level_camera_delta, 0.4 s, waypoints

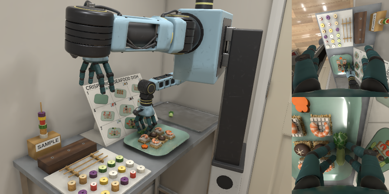R 16 521 1108, 0 100 0, -80 0 61, 23, tips 19 -19 131, 19 20 131, -19 19 131, -19 -18 130. L -161 215 796, 0 100 0, -70 0 71, 112, tips 19 66 131, 19 -66 131, -19 -66 131, -19 66 131. Base. Camera 560, 1 30 95, 100 -4 0

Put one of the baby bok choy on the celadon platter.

R500505501500500501485t500505499i500492498m500493498r500505499 L500500500 B500500500
